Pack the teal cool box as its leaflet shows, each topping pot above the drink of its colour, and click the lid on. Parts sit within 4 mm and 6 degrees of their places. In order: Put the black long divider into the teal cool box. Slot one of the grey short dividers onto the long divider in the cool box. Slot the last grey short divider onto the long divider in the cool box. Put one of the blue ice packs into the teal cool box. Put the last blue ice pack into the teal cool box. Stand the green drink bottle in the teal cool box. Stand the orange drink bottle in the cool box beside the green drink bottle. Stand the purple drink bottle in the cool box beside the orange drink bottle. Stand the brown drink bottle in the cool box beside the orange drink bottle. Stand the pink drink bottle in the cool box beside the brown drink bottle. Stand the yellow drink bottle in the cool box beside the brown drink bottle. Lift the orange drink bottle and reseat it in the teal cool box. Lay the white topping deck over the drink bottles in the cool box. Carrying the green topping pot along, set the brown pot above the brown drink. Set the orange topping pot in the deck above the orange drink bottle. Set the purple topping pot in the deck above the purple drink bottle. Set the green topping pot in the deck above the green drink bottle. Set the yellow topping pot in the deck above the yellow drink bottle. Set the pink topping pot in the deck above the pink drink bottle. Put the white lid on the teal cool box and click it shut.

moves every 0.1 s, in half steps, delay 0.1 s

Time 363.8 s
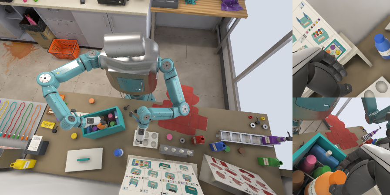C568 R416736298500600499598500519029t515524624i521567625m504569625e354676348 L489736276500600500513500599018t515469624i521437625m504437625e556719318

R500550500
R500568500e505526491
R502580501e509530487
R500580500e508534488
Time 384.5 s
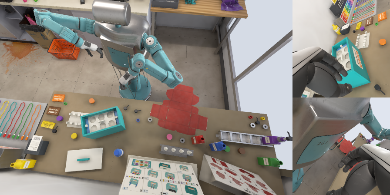C568 R406702417500600499600500493057t515511624i521583625m504582625e327659461 L468703357500600499583500556018t515470624i521437625m504437625e545698363

L585462545503538499500e587474567
L584464542503538499500
L578466537503534499500
L570470531504530500500
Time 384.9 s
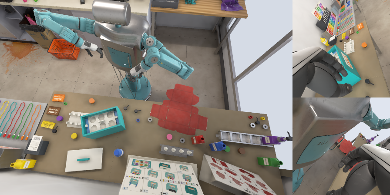C568 R406702417500600499600500493057t515511624i521583625m504582625e327659461 L486696367500600499595500532018t515470624i521437625m504437625e563693376

Re500498500 L561474526502526501500e558454585
Re499498502 L548478520502522501500e533478555
L538484517501518498500e506516510
L534488513502514501500
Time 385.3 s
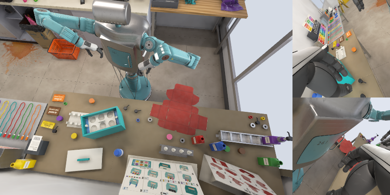C568 R407702418500600499600500493057t515511624i521583625m504582625e327658461 L497691372500600501599500514018t515470624i521437625m504437625e574686391

L532488512500512500500
L534486513501514498500
L537484516501516498500
L535486515500514500500
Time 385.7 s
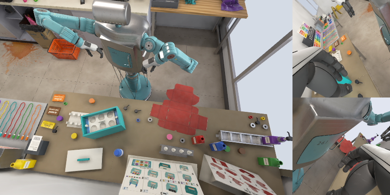C568 R406702417500600499600500493057t515511624i521583625m504582625e327658461 L503688374500600501600500506018t515470624i521437625m504437625e572693388

L522492509500510500500
hold
L502500501501500498500
L500500500
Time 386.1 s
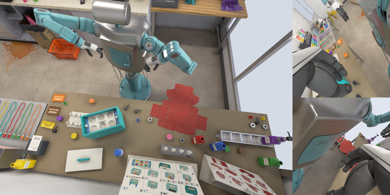C568 R406702417500600499600500493057t515511624i521583625m504582625e327658461 L508686376499600501600501498018t515470624i521437625m504437625e571696387

hold
B500504502
B498513509
B496527520
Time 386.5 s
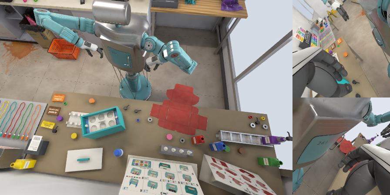C568 R407702417500600499600500493057t515511624i521583625m504582625e327658460 L509686376500600501600500499018t515469624i521437625m504437625e572695387

B494540529
B492550536
B490556540
B490559542
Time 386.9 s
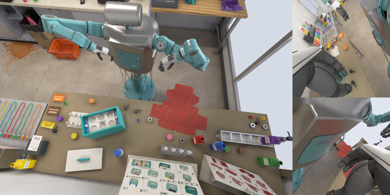C568 R431702408500600499600500503057t515511624i521583625m504582625e344658446 L536686377500600501600500509018t515470624i521437625m504437625e593695393

B490557541
B491552537
B493543531
B495532523
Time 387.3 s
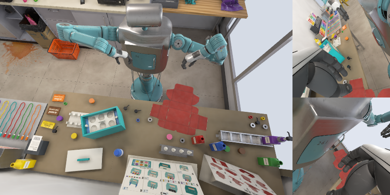C568 R462702401499600499599501515057t515511624i521583625m504582625e372658427 L571687383499600501598500521018t515470624i521437625m504437625e626695406

B497518514
B500508506
B502510508
B503522517
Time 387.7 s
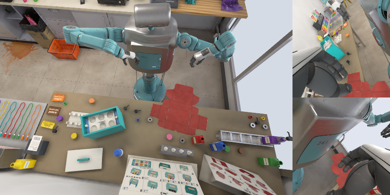C568 R472702399500600499598500519057t515511624i521583625m504582625e384658421 L581686386500600501597500524018t515469624i521437625m504437625e638695412

B504538528
B505550536
B505557541
B505560544
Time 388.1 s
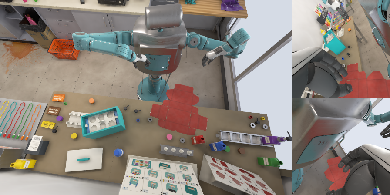C568 R495702392500600499596500527057t515511624i521583625m504582625e401658408 L604686388500600501594500533018t515470624i521437625m504437625e656695419

B505559543
B505554540
B504546534
B503535526
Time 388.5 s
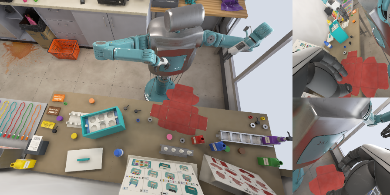C568 R525702387500600499592501538057t515511624i521583625m504582625e434658390 L634687395499600501590500544018t515470624i521437625m504437625e685695433

B502521516
B501509507
B503508507
B508518515
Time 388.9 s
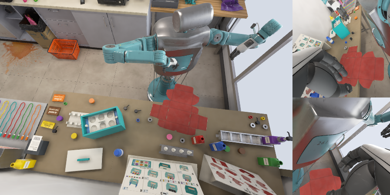C568 R539702385500600499590500544057t515511624i521583625m504582625e448658383 L648686400499600501587500549018t515470624i521437625m504437625e697695441

B514532526
B517545534
B520553540
B521556543
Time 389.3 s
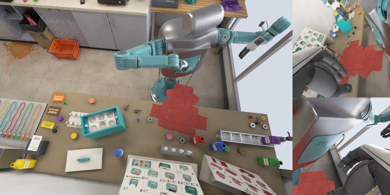C568 R556702380500600499587500550057t515511624i521583625m504582625e466658372 L664686403500600501584500555018t515470624i521437625m504437625e710695447

B520555543
B519551540
B517544534
B513534526
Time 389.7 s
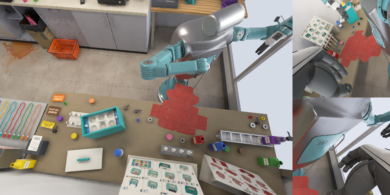C568 R595702376500600499579500562057t515511624i521583625m504582625e502658356 L698687413499600500575500566018t515470624i521437625m504437625e734695462

B508521517
B504509508
B504507506
B511515513
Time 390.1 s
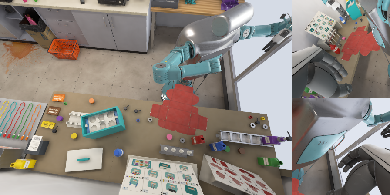C568 R607702375500600499576501565057t515511624i521583625m504582625e519658350 L708686418499600500572500569018t515470624i521437625m504437625e745695469

B520527524
B527538533
B531545538
B533549541
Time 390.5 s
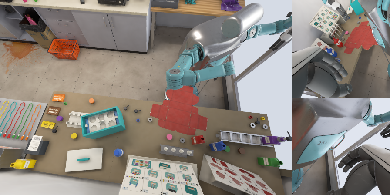C568 R623702372500600499572500570057t515511624i521583625m504582625e538658342 L722686421500600501567500574018t515470624i521437625m504437625e755695475

B534549541
B532546539
B527539534
B521530526
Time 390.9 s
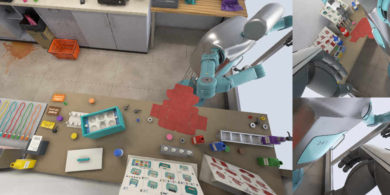C568 R662702370500600499561500579057t515511624i521583625m504582625e577658329 L753687431499600500557500582018t515470624i521437625m504437625e776695488

B514520517
B506509507
L498500499 B499498498
B496496496
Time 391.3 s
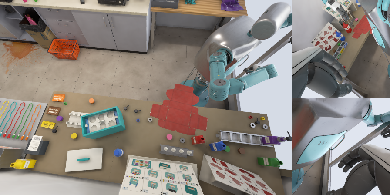C568 R671702370500600499559500581057t515511624i521583625m504582625e593658325 L760686435499600500554500584018t515470624i521437625m504437625e783695494

B493493493
hold
hold
hold
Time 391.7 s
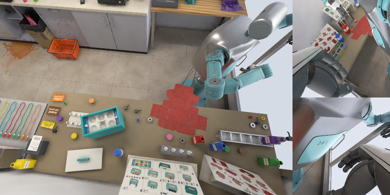C568 R667702371501600499560500580057t515511624i521583625m504582625e588658326 L756686434499600500555500584018t515470624i521437625m504437625e781696493

hold
L497498501
hold
hold
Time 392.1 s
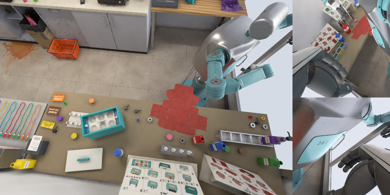C568 R668702370500600499560500580057t515511624i521583625m504582625e589658326 L757686434499600500555500584018t515470624i521437625m504437625e782696493

hold
hold
hold
hold
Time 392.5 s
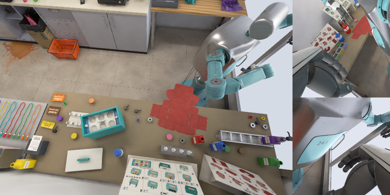C568 R668702370500600499560500580057t515511624i521583625m504582625e589658326 L757687434499600500555500584018t515470624i521437625m504437625e782695493

hold
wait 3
B496498507
B488494522
B479489540
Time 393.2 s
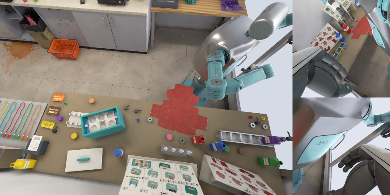C568 R668702371500600500558500581057t515511624i521583625m504582625e589658326 L756687436499600501553500585018t515470624i521437625m504437625e781695494

B472485554
B468483561
B467483562
B470484556
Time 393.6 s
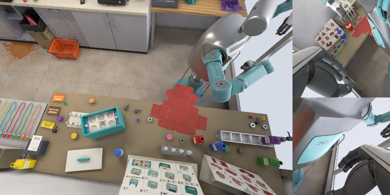C568 R666702380500600499544500590057t515511624i521583625m504582625e595658323 L742687459499600500539500592018t515470624i521437625m504437625e759696518

B476487545
B485492530
B494497513
hold
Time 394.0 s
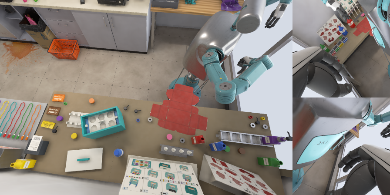C568 R663702386501600499533500594057t515511624i521583625m504582625e601658321 L729686474500600500527500596018t515470624i521437625m504437625e736696537

hold
hold
hold
hold
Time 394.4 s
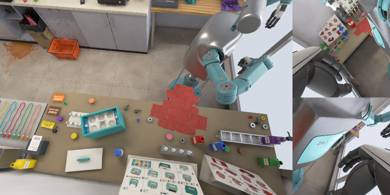C568 R664702386501600499533500594057t515511624i521583625m504582625e601658320 L730687474499600500527500596018t515470624i521437625m504437625e736696537

hold
R509510482500508500500
R519522463500518500500
R527534442500528500500
R533540429500534500500
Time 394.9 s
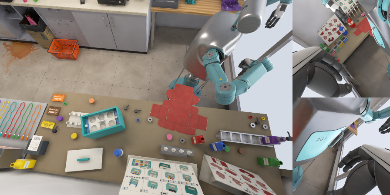C568 R665704382500600499539500592057t515511624i521583625m504582625e600660320 L730687474499600500527500596018t515470624i521437625m504437625e736695537

R534542423500538500500
R533544422500538500500e472524497
R531546421498538499500e476520499
R530544423498538499500e480518499
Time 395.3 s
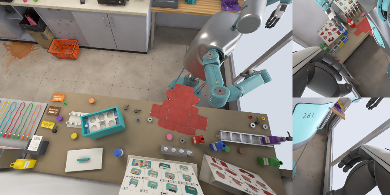C568 R672713367500600500561500579057t515511624i521583625m504582625e594667319 L730687474499600500527500596018t515470624i521437625m504437625e736696537

R528544422498538499500
R524544422498538499500
R521544423500538500500
R519544422500538500500
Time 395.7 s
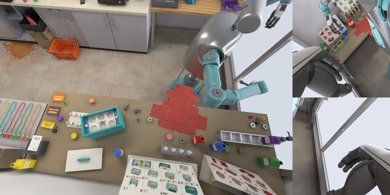C568 R678722351500600500580500560057t515511624i521583625m504582625e591671318 L730687474499600500527500596018t515470624i521437625m504437625e736696537

R516546420498538499500
R513544421498538499500
R510544422498538499500
R509544424500538500500
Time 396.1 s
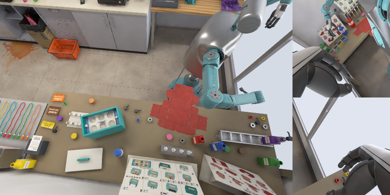C568 R681732334500600500594500535057t515511624i521583625m504582625e589675318 L730687474499600500527500596018t515470624i521437625m504437625e736696537

R506546422500538500500
R503544423498538499500
R499544423498538499500
R495544421498538499500
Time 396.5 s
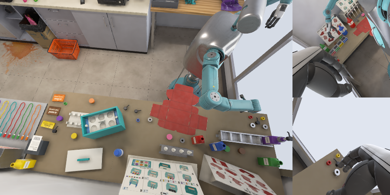C568 R683740320500600500599500512057t515511624i521583625m504582625e589678318 L730687474499600500527500596018t515470624i521437625m504437625e736696537

R492544422500538500500
R490544423500538500500
R485546423498538499500
R483544422498538499500e508522497
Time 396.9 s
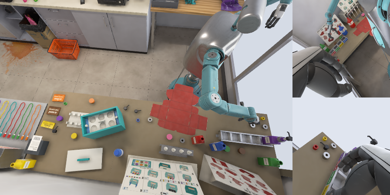C568 R681750302500600501598500481057t515511624i521583625m504582625e590681317 L730687474499600500527500596018t515470624i521437625m504437625e736696537

R479544422500538500500
R474544422500538500500
R473544421498538499500
R470544422498538499500
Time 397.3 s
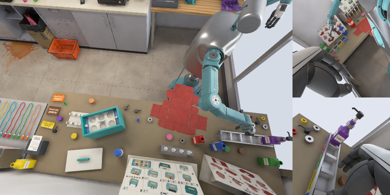C568 R677759287500600501591501458057t515511624i521583625m504582625e591684317 L730687474499600500527500596018t515470624i521437625m504437625e736696537

R465546424498538499500
R464548426499538502500
R465550431499538502500e529514497
R469554437498538499500
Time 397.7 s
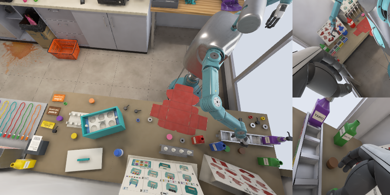C568 R669770269500600500573500432057t515511624i521583625m504582625e594688316 L730687474499600500527500596018t515470624i521437625m504437625e736696537

R475560447498536499500
R480564459500534500500
R488554474500528500500
R493542487497522501500
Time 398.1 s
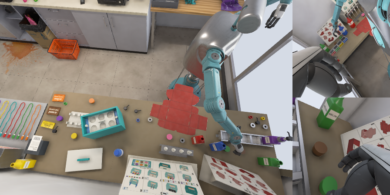C568 R664782258500600501553500415057t515511624i521583625m504582625e602694316 L730687474499600500527500596018t515470624i521437625m504437625e736696537

R497524496
hold
R501500498500500500500
hold
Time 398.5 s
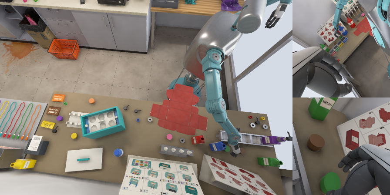C568 R663788257500600500545500410057t515511624i521583625m504582625e605698316 L730687474499600500527500596018t515470624i521437625m504437625e736696537

hold
hold
R497516501
R497530501
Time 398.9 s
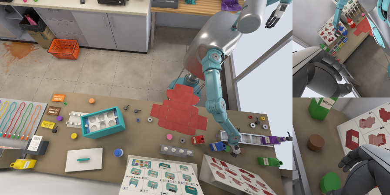C568 R663788257500600500545500411057t515511624i521583625m504582625e606698316 L730687474499600500527500596018t515470624i521437625m504437625e736696537

R497536501
R500532500
R500520500
hold
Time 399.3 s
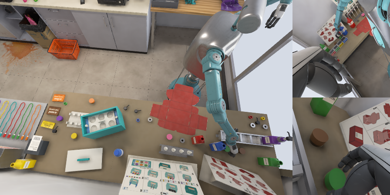C568 R662794257500600500545500410057t515511624i521583625m504582625e608702317 L730687474499600500527500596018t515470624i521437625m504437625e736696537

hold
hold
Rt500506500i500495500m500495500 Lt500506500i500494500m500494500
Lt500512500i500489500m500488500
Rt500506500i500495500m500495500 Lt500516500i500484500m500484500
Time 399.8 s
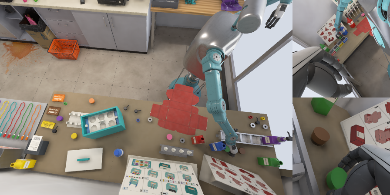C568 R663795257500600500545500411052t515513624i521580625m504580625e609703317 L730687474499600500527500596024t515472624i521434625m504434625e736696537

Rt500504500i500495500m500495500 Lt500515500i500486500m500486500
Rt500504500i500495500m500495500
Rt500504500i500495500m500495500
Rt500499500i500495500m500501500
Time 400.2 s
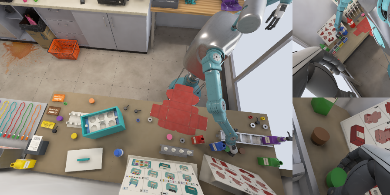C568 R663795257500600500545500411042t515518624i521574626m504574625e609703317 L730687474499600500527500596056t515489624i521418625m504418625e736696537

Rt500502500i500498500m501500500
Rt501504499
Rt501506499m500498499
R500488500i500498499 L510504503500496500500
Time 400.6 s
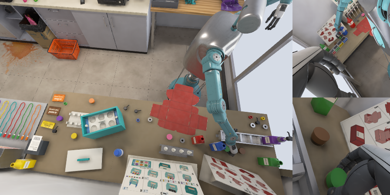C568 R663795257500600500545500411041t515518624i521573626m505575625e609702317 L730687474499600500527500596057t515489624i521418625m504417625e736696537

R500464500500498500500t500504500m500498500 L529510510500490500500e494514504
R502438501501490498500i500497499 L551518519500482500500e490522506
R502418505500478500500e461446494 L571526527500474500500e482526513
R505416516500470500500 L574538526500470500500e478534513
